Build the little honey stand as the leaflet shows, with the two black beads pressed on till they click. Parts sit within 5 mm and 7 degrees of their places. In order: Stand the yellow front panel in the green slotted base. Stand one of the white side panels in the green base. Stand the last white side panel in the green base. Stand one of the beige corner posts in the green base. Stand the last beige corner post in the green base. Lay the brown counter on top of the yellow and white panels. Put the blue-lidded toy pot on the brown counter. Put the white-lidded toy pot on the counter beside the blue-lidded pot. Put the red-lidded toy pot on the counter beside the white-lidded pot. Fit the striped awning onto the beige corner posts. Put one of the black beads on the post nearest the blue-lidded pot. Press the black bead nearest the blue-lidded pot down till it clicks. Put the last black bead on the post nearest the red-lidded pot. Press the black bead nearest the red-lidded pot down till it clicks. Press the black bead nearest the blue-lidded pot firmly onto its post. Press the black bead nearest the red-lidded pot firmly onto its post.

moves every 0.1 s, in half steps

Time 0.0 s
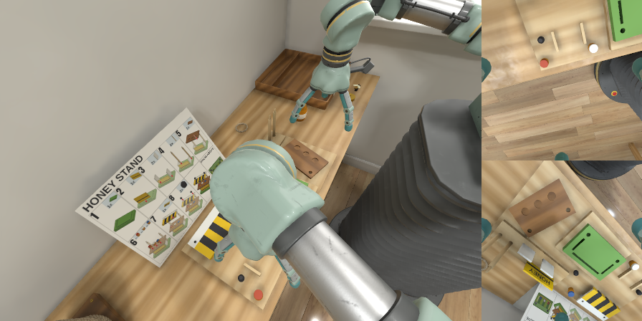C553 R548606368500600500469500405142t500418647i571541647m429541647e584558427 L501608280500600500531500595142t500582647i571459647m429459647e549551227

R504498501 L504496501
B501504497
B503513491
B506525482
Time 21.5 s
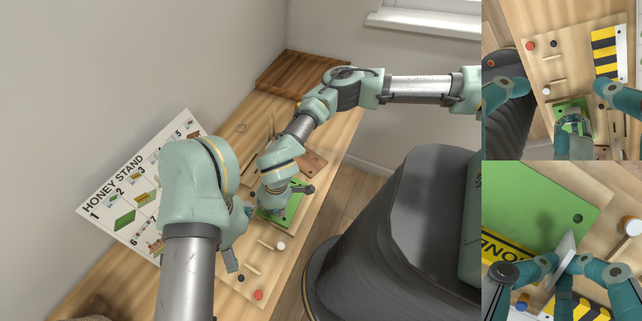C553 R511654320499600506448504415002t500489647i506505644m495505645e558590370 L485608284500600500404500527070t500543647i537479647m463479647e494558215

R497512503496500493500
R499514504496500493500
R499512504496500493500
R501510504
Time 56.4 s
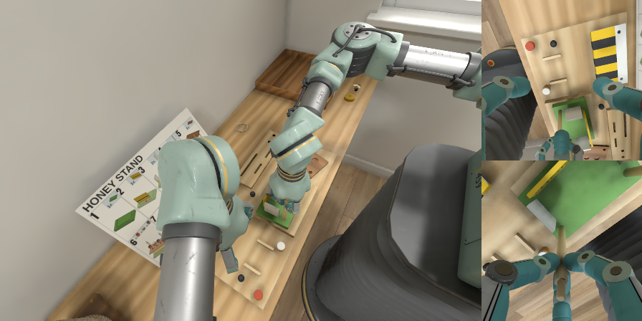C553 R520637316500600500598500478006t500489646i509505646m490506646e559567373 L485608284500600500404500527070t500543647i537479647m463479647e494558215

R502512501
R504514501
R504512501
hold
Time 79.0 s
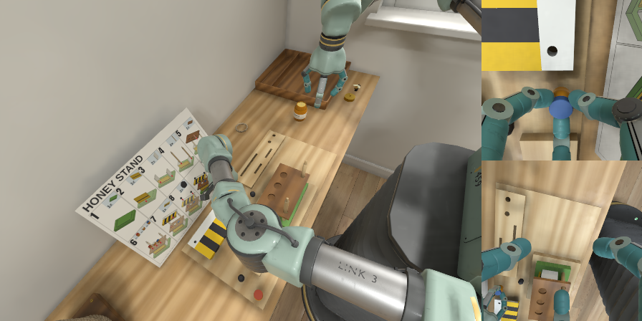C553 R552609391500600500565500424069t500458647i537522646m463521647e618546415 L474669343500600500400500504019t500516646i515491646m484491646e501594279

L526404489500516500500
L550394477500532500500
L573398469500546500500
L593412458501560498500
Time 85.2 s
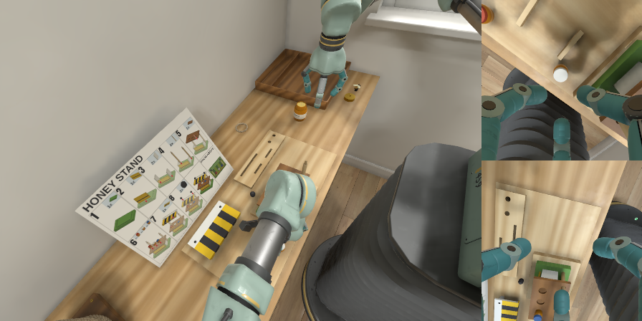C553 R552609390500600500565500424069t500458647i537522646m463521647e618546415 L515651297500600500439500579035t500526646i522487647m478487646e490580232

R502498499 L504590495
L503556497
hold
hold
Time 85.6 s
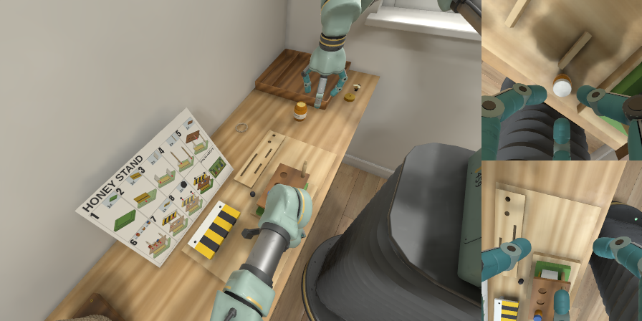C553 R552609390500600500565500424069t500458647i537522646m463521647e618546415 L516660296500600500439500579035t500526646i522487647m478487646e491588232

hold
hold
hold
L502518501
L502540499
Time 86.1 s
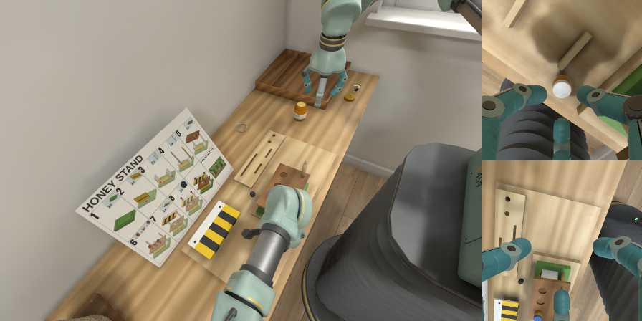C553 R552609391500600500565500424069t500458647i537522646m463521647e618546415 L516662296500600500439500579035t500526646i522487647m478487646e491588232

L502556499
L501556498500502500500t500496500i496502500m503502500
L501542498t500495500i496503500m504502500
L501524498i496503500
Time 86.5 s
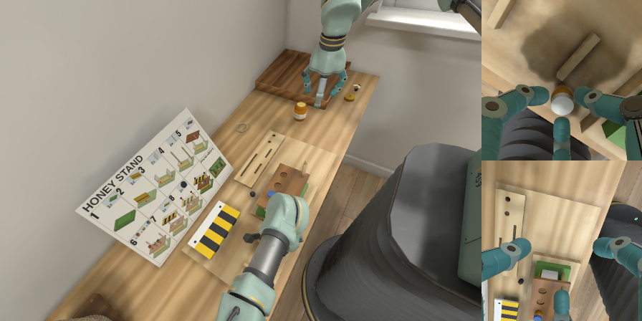C553 R552609391500600500565500424069t500458647i537522646m463521647e618546415 L516670296500600500439500579028t500522646i519489647m480489646e492593232

Lt500495500i495503500m504502500
Lt500495500i495502500m504502500
L502500499i495502500m504502500
Lt500500501i495503500m501501500
Lt500498499i496503498m503502499
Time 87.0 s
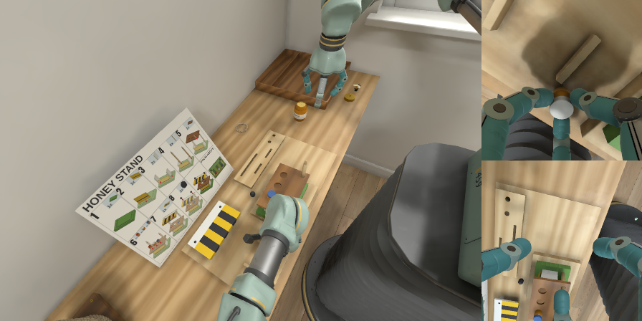C553 R552609391500600500565500424069t500458647i537522646m463521647e618546415 L515671296500600500439500580021t500518647i515491648m483490647e492594232

Lt500494497i492505495m507504496
Lt500490495i489506493m511506494
Lt500494497i493504496m508504496
Lm507504497
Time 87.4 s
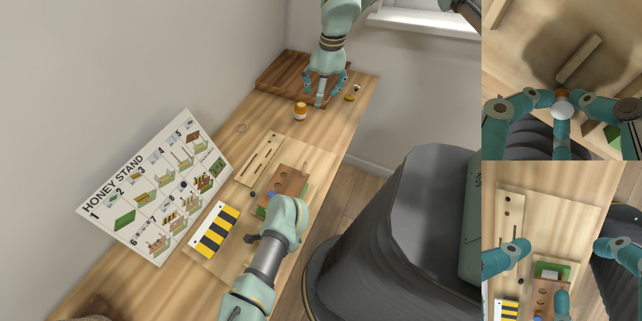C553 R552609391500600500565500424069t500458647i537522646m463521647e618546415 L516671296500600500439500580019t500517646i514492646m484491646e492594232

hold
L501494498i492504496
L501474498t500494497
L501448498m508505496
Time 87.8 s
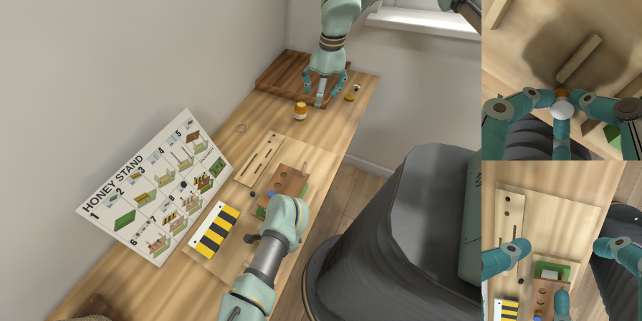C553 R552609391500600500565500424069t500458647i537522646m463521647e618546415 L516670296500600500439500580019t500518646i515492646m484491646e492594232

L502410501
L502380501t500493497
L502358499i491505496
L502348499
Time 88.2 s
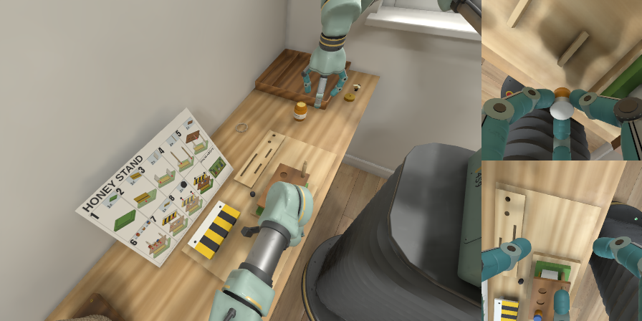C553 R552609390500600500565500424069t500458647i537522646m463521647e618546415 L515655296500600500439500580019t500517646i515492646m484491646e490585232

L502344499i491505495m509506495
L503344503500498500500t500492497i490506495m510506495
L504350524500490500500
L505362549500480500500i490505495
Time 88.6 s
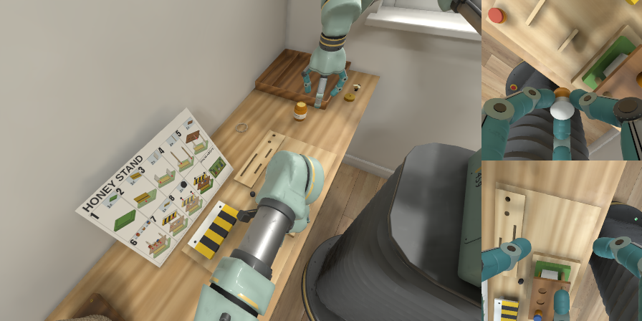C553 R552609390500600500565500424069t500458647i537522646m463521647e618546415 L515631297499600500438499579019t500517646i515492646m484491646e490570232

L504398587498466499500
L506438618498452499500
L505480641498444499500
L504510647500442500500
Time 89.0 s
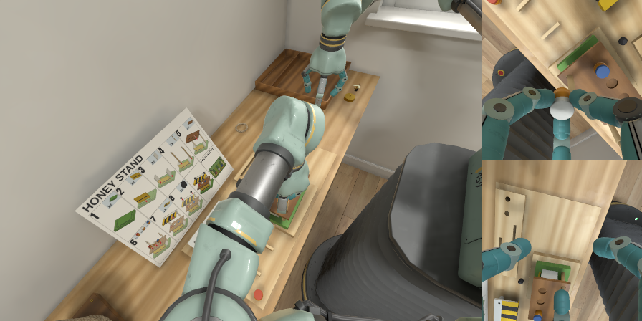C553 R552609390500600500565500424069t500458647i537522646m463521647e618546415 L516619313500600499423500564019t500517646i514492646m484491646e490563248

L505538637502446501500
L504560618502452501500
L504582587502464501500
L502592559502474501500
